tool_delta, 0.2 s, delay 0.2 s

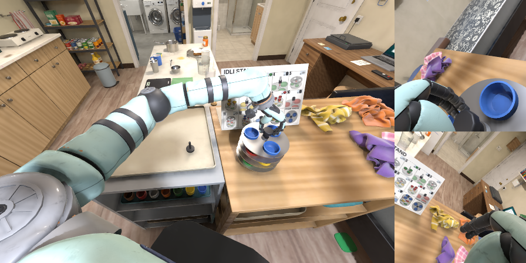R 476 48 126, 0 100 0, 37 0 93, 81, tips 13 -10 103, 18 89 104, 3 89 105. L 246 396 352, -1 100 1, -98 -1 18, 29, tips 14 -19 104, 21 -60 105, 5 -60 105. Base. Head 22 45. Camera 578, -2 74 67, 100 2 0

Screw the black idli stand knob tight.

R500501500 L500498499501500582485t499495499i499502499m500503499 B500500500
